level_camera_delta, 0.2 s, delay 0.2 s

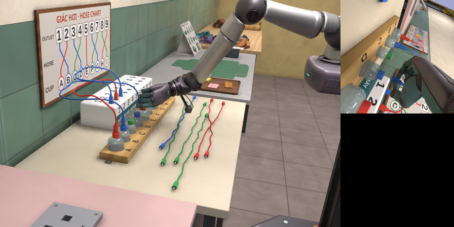R -99 451 1285, -92 33 23, -24 0 -97, 2, tips 19 34 106, 19 57 108, 6 45 62, -10 43 55, -22 42 50. Base. Camera 566, 2 35 94, 100 -6 0

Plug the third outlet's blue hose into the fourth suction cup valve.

R498501501506500521498t500508496i502489493m500500500r500500500l500500500 B500500500
